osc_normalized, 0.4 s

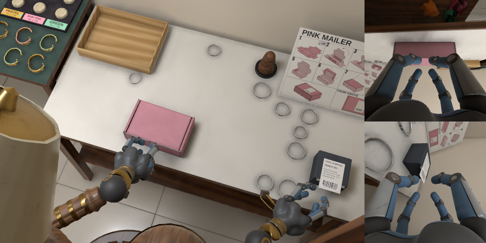R 497 -599 914, 77 -56 -31, -24 -70 67, 51, tips 0 -35 179, 35 0 179, 0 35 178, -35 0 178. L 495 9 908, 73 -4 -68, -44 73 -52, 34, tips 0 26 179, 27 0 179, 0 -27 179, -26 0 179. Base. Camera 50 -285 2301, 39 13 -91, 30 -96 -1

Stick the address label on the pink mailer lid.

[0.199, -0.140, -0.167, 0.000, 0.000, 0.000, 0.62, 0.000, 0.042, 0.000, -0.034, 0.000, 0.000, 0.000, -0.031, 0.000, 0.031, 0.000, 0.000, 0.001, 0.000, -0.001, 0.000, 0.000, 0.000, 0.65, 0.000, 0.000, 0.000, 0.000, 0.000, 0.000, 0.000, 0.000, 0.000, 0.000, 0.000, 0.000, 0.000, 0.000, 0.000]
